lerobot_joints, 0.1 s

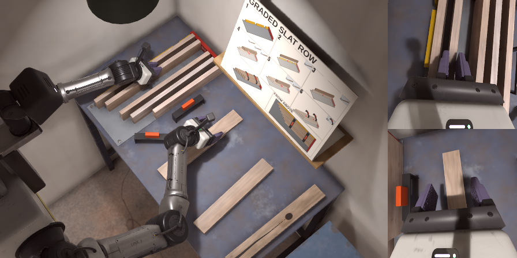R joints 46 7 -69 63 -4 -52 -110, 669 -12 80, 79 3 -61, 4 -100 0, 72. L joints 26 25 -27 73 14 -40 -155, 665 312 66, 77 0 -64, 1 -100 0, 17. Torso joints 505. Camera 171 -643 1800, 24 35 -91, 79 -61 -3
{"right_j1.pos": 45.9, "right_j2.pos": 7.2, "right_j3.pos": -69.2, "right_j4.pos": 63.0, "right_j5.pos": -3.7, "right_j6.pos": -52.4, "right_j7.pos": -110.2, "right_grip.pos": 76, "left_j1.pos": 26.1, "left_j2.pos": 25.3, "left_j3.pos": -27.2, "left_j4.pos": 72.6, "left_j5.pos": 14.1, "left_j6.pos": -40.4, "left_j7.pos": -155.1, "left_grip.pos": 18, "t1.pos": 505.2}

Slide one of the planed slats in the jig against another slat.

{"right_j1.pos": 45.9, "right_j2.pos": 7.1, "right_j3.pos": -69.2, "right_j4.pos": 62.8, "right_j5.pos": -3.7, "right_j6.pos": -52.2, "right_j7.pos": -110.2, "right_grip.pos": 76, "left_j1.pos": 26.5, "left_j2.pos": 25.9, "left_j3.pos": -28.6, "left_j4.pos": 72.2, "left_j5.pos": 13.9, "left_j6.pos": -39.4, "left_j7.pos": -153.5, "left_grip.pos": 34, "t1.pos": 505.8}
